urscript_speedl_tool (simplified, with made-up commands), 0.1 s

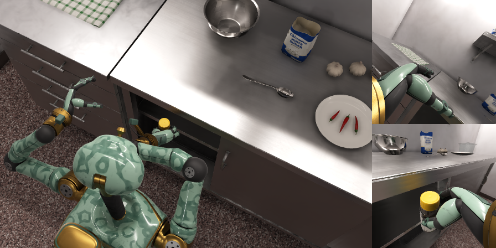R -46 1293 652, -4 74 67, 100 0 6, 36, tips 13 15 105, 18 63 105, 3 63 105. L -259 1125 695, 94 10 33, 32 8 -94, 81, tips 13 10 103, 18 -89 104, 3 -89 105. Camera 2114, 2 89 46, 100 -2 0

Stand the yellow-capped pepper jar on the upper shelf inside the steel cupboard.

right: speedl(in_tool([-0.068, -0.009, 0.078, 0.00, 0.00, 0.00]), a=5)
right: rq_move(189)
right: set_thumb([0.000, 0.000, 0.000])
right: set_index([0.000, 0.000, 0.000])
right: set_middle([0.000, 0.000, 0.000])
left: speedl(in_tool([-0.095, 0.015, 0.006, 0.00, 0.00, 0.00]), a=5)
left: rq_move(0)
left: set_thumb([0.000, 0.000, 0.000])
left: set_index([0.000, 0.000, 0.000])
left: set_middle([0.000, 0.000, 0.000])
